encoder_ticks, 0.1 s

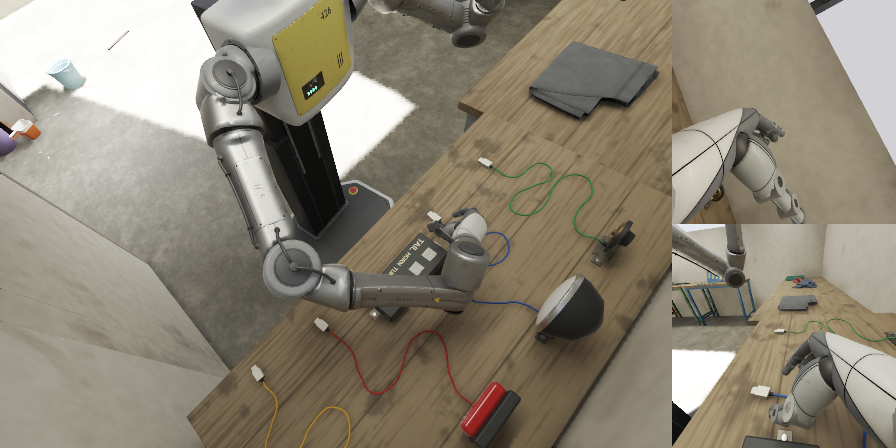R joints 57 43 -75 73 -49 63 135, 528 -62 913, -59 16 -79, 26 97 0, 31, tips 13 18 134, 17 84 136, 7 47 80, -11 43 71. L joints 26 41 18 136 -139 66 -60, 578 234 1347, 63 -76 16, -78 -62 12, 104, tips 9 10 133, 25 -112 135, 6 -113 135, -11 -113 131. Torso joints 785. Camera 697 -497 1728, -43 29 -86, 77 62 -17
2695,2536,1192,2874,1488,2767,3589,31,13,18,134,17,84,136,7,47,80,-11,43,71,2347,2519,2257,3590,461,2802,1365,104,9,10,133,25,-112,135,6,-113,135,-11,-113,131,785

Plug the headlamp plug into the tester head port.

2691,2536,1190,2885,1484,2757,3595,28,14,21,134,17,81,135,6,47,81,-11,43,71,2347,2519,2257,3590,461,2802,1365,104,9,10,133,25,-112,135,6,-113,135,-11,-113,131,785
